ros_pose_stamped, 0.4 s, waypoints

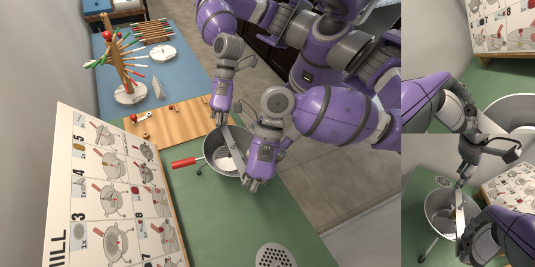R 518 -41 959, 0 0 -100, 77 64 0, 20, tips 15 29 124, 24 63 126, 7 65 125, -10 40 63. L 601 157 959, 0 0 -100, -77 -64 0, 20, tips 16 -29 124, 24 -64 125, 6 -64 125, -10 -40 64. Base. Camera 823 220 1448, -35 -44 -83, -78 63 0
right_pose: {position: {x: 0.5177, y: -0.0415, z: 0.9587}, orientation: {x: 0.426, y: 0.904, z: 0.000, w: 0.000}}
right_gripper: {position: 0.0202}
right_thumb: {thumb_x: 0.0150, thumb_y: 0.0286, thumb_z: 0.1240}
right_index: {index_x: 0.0243, index_y: 0.0627, index_z: 0.1257}
right_middle: {middle_x: 0.0065, middle_y: 0.0648, middle_z: 0.1251}
right_ring: {ring_x: -0.0099, ring_y: 0.0403, ring_z: 0.0634}
left_pose: {position: {x: 0.6009, y: 0.1572, z: 0.9589}, orientation: {x: 0.905, y: -0.426, z: 0.000, w: 0.000}}
left_gripper: {position: 0.0205}
left_thumb: {thumb_x: 0.0158, thumb_y: -0.0289, thumb_z: 0.1241}
left_index: {index_x: 0.0238, index_y: -0.0643, index_z: 0.1253}
left_middle: {middle_x: 0.0063, middle_y: -0.0645, middle_z: 0.1253}
left_ring: {ring_x: -0.0099, ring_y: -0.0400, ring_z: 0.0643}
base: {forward: 0.0000, left: 0.0000, turn_left: 0.000}

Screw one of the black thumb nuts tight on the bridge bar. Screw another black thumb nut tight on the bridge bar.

right_pose: {position: {x: 0.5178, y: -0.0416, z: 0.9589}, orientation: {x: 0.757, y: 0.653, z: 0.000, w: -0.001}}
right_gripper: {position: 0.0053}
right_thumb: {thumb_x: 0.0166, thumb_y: 0.0386, thumb_z: 0.1213}
right_index: {index_x: 0.0233, index_y: 0.0572, index_z: 0.1242}
right_middle: {middle_x: 0.0055, middle_y: 0.0592, middle_z: 0.1234}
right_ring: {ring_x: -0.0099, ring_y: 0.0404, ring_z: 0.0587}
left_pose: {position: {x: 0.6002, y: 0.1573, z: 0.9588}, orientation: {x: 0.655, y: -0.756, z: -0.001, w: 0.002}}
left_gripper: {position: 0.0055}
left_thumb: {thumb_x: 0.0150, thumb_y: -0.0382, thumb_z: 0.1220}
left_index: {index_x: 0.0229, index_y: -0.0582, index_z: 0.1244}
left_middle: {middle_x: 0.0063, middle_y: -0.0582, middle_z: 0.1232}
left_ring: {ring_x: -0.0099, ring_y: -0.0400, ring_z: 0.0604}
